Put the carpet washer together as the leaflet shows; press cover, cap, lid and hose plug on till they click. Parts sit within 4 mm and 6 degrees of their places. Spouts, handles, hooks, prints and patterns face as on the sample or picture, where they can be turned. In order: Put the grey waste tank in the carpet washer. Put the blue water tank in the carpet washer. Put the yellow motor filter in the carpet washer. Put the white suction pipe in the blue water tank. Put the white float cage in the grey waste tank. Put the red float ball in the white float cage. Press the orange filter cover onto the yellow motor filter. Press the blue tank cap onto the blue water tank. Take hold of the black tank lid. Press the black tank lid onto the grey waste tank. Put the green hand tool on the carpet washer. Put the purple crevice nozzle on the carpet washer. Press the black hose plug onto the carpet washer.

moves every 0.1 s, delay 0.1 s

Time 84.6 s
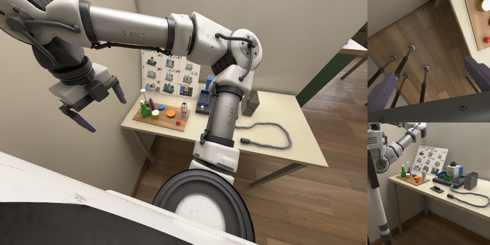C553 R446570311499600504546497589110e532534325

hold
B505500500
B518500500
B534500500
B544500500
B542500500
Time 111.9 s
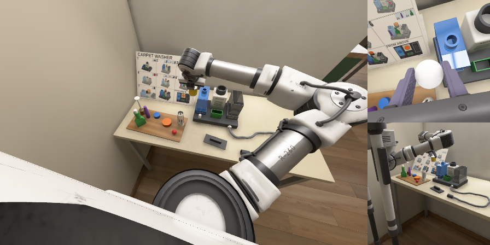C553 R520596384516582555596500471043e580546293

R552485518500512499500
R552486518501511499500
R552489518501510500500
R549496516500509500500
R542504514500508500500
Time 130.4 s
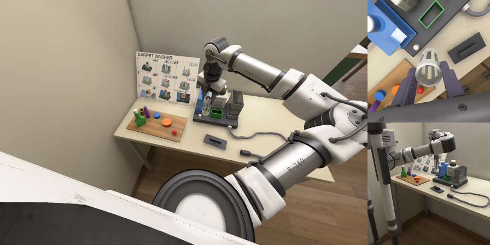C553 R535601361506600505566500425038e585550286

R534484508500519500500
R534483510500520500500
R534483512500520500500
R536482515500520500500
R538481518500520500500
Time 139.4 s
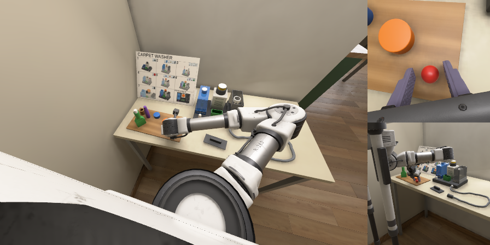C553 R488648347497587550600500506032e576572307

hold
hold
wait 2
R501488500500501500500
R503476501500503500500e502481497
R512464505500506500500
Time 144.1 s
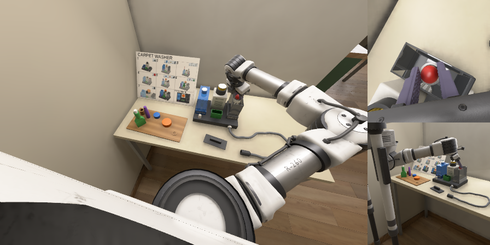C553 R580615383544587523546500411028e587556286

hold
hold
hold
hold
hold
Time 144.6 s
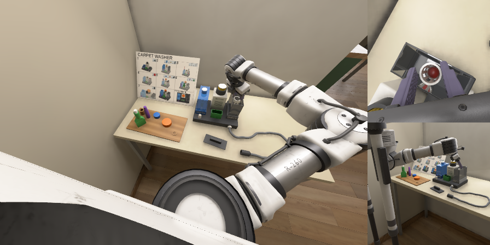C553 R580615383544587523546500411038e587556286

hold
hold
R500489500500498500500
R498477500500497499503
R491467499501494499500
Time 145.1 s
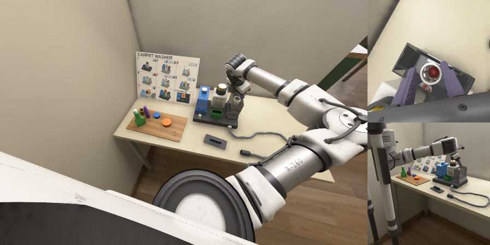C553 R580612383544587523547500412038e587555286

R483465498501492499508
R472472495500490500500
R463482494500489500513
R453494493500486499500
R448502492501484499507
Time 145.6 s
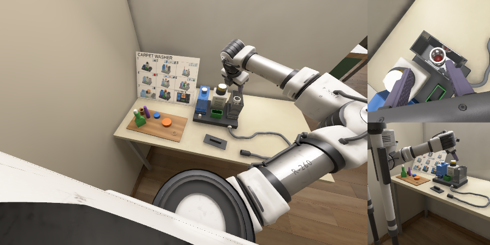C553 R567599381541586531561500420053e586548283

R446510491501482499500
R448515491501480500505
R450517492500480500500
R453517493501480500506
R454517494501480499500
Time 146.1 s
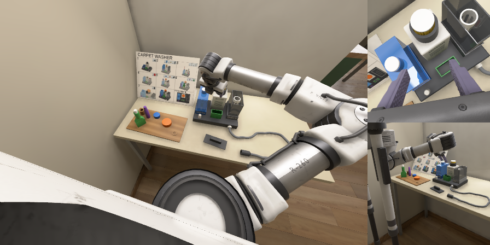C553 R540604377529585544583500445071e585549285

R456517493501480500506
R456517493501480500500
R456517493501480500506
R454518492501480500500
R452518492501480500500
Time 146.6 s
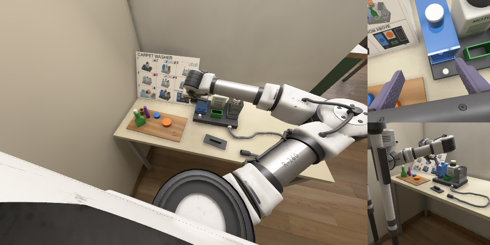C553 R517613373512584553597500478083e584553290

R449519491501480500500e489509521
R447521490501481500500e487509524
R447523490501482500500
R448525490501483500500
R452530491501485501500
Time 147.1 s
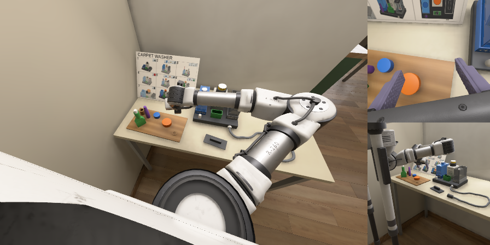C553 R488625368492583556599499514083e576561305

R459533492501487501500
R473531494500490501500
R486525497500493500500
R495514499
hold
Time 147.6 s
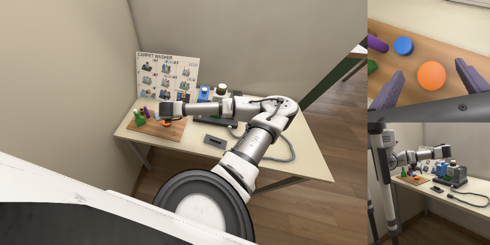C553 R475638365483582555596500529083e571569312

R500501500
R501500500
hold
hold
R500512500e500505501
R501524500
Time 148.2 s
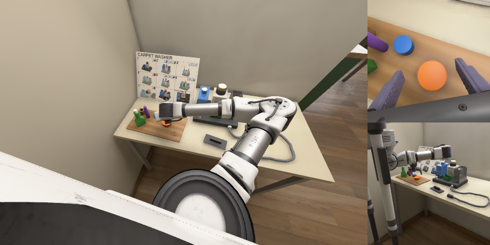C553 R475639365483582555596500530083e570571312

R501528499
R501523499
R500514500
hold
hold
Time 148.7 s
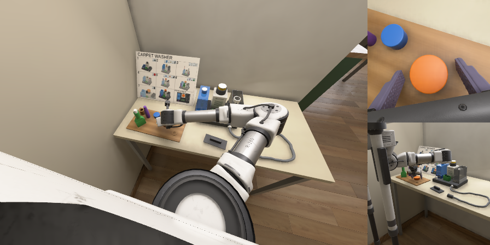C553 R475650365483582555596500530083e570577313

R500500500500499500463
hold
hold
hold
hold
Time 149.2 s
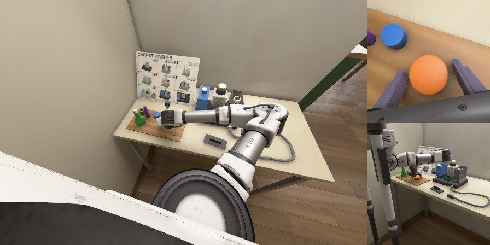C553 R475650365483582554595500530066e570577313

hold
hold
hold
R501489500500501500500
R502476500500503500500
R507463502500505500500e504473496
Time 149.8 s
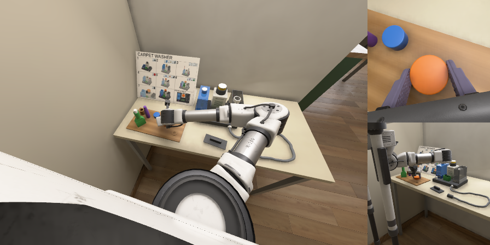C553 R476645365484582555596500529056e570575312

R513456505500507500500
R522453509500509500500
R529455511500510500500
R537459514500512500500
R542463516500514500500
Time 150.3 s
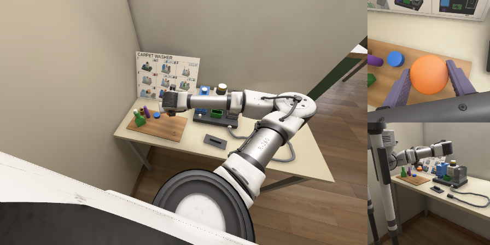C553 R486625369491582556599500515056e574563307

R545467518500515500500
R548470519500516500500e510481479
R549474519500517500500
R551476519500517500500
R551477520500517499500
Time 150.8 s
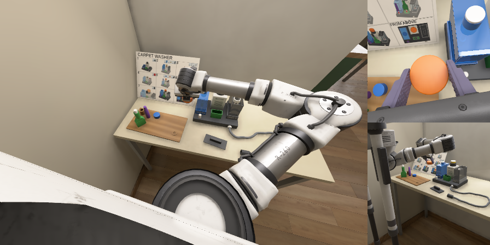C553 R510609378507582556599501487056e580553296

R552477520500517499500
R551478519500516500500
R551479519501514500500
R552480520501513500500
R551483519500512500500
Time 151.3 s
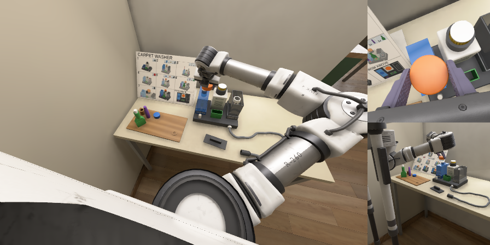C553 R536598388522582553592500461056e583549290

R548490518500510500500
R542498516500508499500
R529508511500506499500
R515513506
R506511502501502500500
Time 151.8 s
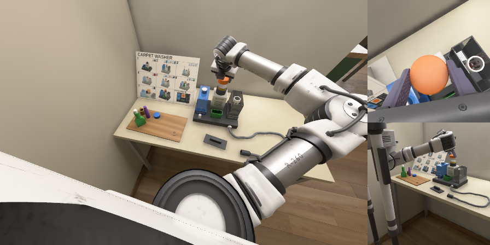C553 R557596396530582548585500447056e583549289

R502506501
hold
hold
hold
R500504500
R500509500
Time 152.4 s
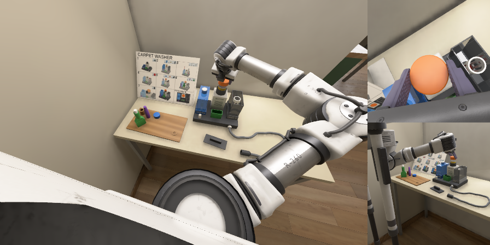C553 R558599396530582548584501446056e584551289

R500510500
R500508500
R500508500
R500508500
R500508500
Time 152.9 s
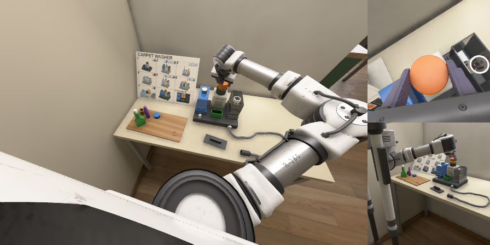C553 R558604396530582548584500446056e584553290

R500506500
R500504500
hold
hold
hold
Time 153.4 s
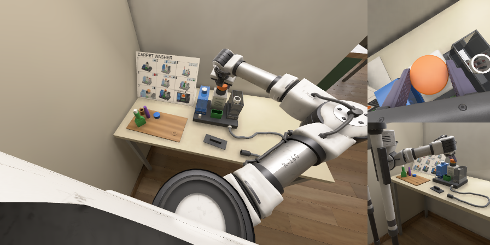C553 R558606396530582548584501446056e584554290

R500502500
R500504500
R500506500
R501506501499500500500
R501509502
R502512502
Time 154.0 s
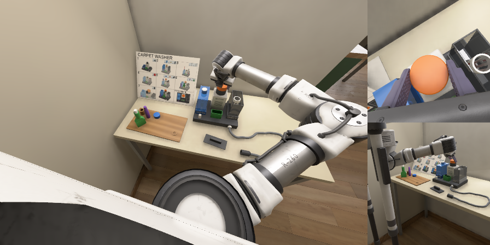C553 R558607397531582548584500446056e585555290

R502516503499500501500
R503519503498500501500
R503519504
hold
R502514503
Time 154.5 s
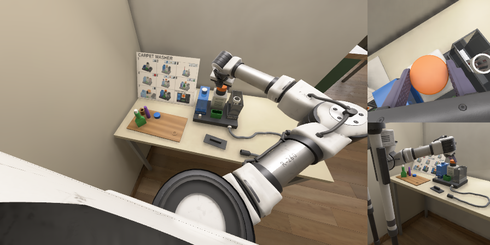C552 R558607398531582548584500446056e585555292

R502509501499500501500
R501505501
R500501500
R500499500500500501500
R500497500
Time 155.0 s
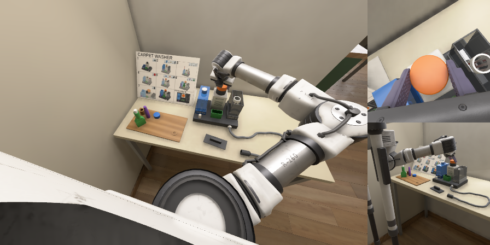C553 R558607396531582548584500446056e584554290

hold
hold
hold
R500499500
R500500500500500500511
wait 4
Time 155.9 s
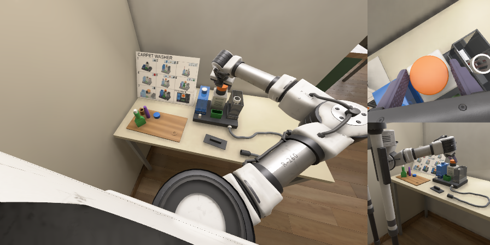C553 R558607397531582548584500446067e584554290

hold
hold
hold
R500501499
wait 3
R500489500
